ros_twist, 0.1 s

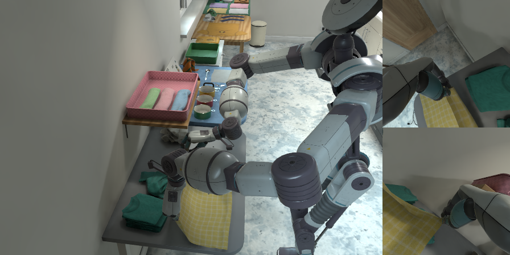R 677 74 921, 53 4 -85, 83 18 52, 0, tips 20 49 154, 30 63 155, 6 60 154. L 674 408 900, 3 -49 -87, 4 -87 49, 0, tips 21 -51 153, 30 -67 155, 6 -62 154. Base. Camera 456 1285 1892, 13 -82 -56, -99 -15 -1

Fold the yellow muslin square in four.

right_twist: {linear: {x: -0.036, y: 0.002, z: -0.009}, angular: {x: 0.00, y: 0.04, z: 0.00}}
right_gripper: {position: 0.000}
right_thumb: {thumb_x: 0.000, thumb_y: 0.000, thumb_z: 0.000}
right_index: {index_x: 0.000, index_y: 0.000, index_z: 0.000}
right_middle: {middle_x: 0.000, middle_y: 0.000, middle_z: 0.000}
left_twist: {linear: {x: -0.031, y: 0.003, z: -0.004}, angular: {x: 0.00, y: 0.00, z: 0.00}}
left_gripper: {position: 0.000}
left_thumb: {thumb_x: 0.000, thumb_y: 0.000, thumb_z: 0.000}
left_index: {index_x: 0.000, index_y: 0.000, index_z: 0.000}
left_middle: {middle_x: 0.000, middle_y: 0.000, middle_z: 0.000}
cmd_vel: {linear: {x: 0.000, y: 0.000}, angular: {z: 0.00}}
